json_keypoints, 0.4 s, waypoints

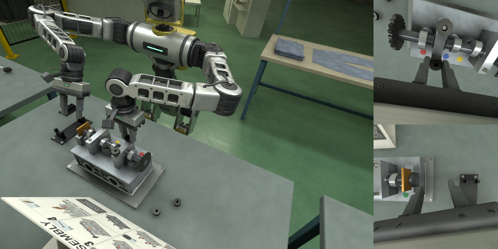R 456 -139 184, 42 8 -91, 20 -98 0, 49. L 446 109 185, -1 0 -100, -3 -100 0, 25. Base. Camera 788 447 681, -68 -27 -68, -44 89 9
{"right": {"points": [406.5, -149.0, 293.1, 449.4, -105.0, 184.4, 463.4, -172.6, 184.5]}, "left": {"points": [446.4, 109.5, 305.0, 445.0, 87.1, 185.0, 446.3, 131.7, 185.0]}, "base": [0.0, 0.0, 0.000]}

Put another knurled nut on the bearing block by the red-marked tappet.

{"right": {"points": [406.9, -149.0, 292.7, 449.7, -105.0, 183.9, 463.7, -172.6, 184.0]}, "left": {"points": [448.6, 110.2, 302.9, 433.3, 99.5, 183.1, 461.2, 120.1, 182.7]}, "base": [0.1, -0.1, 0.000]}
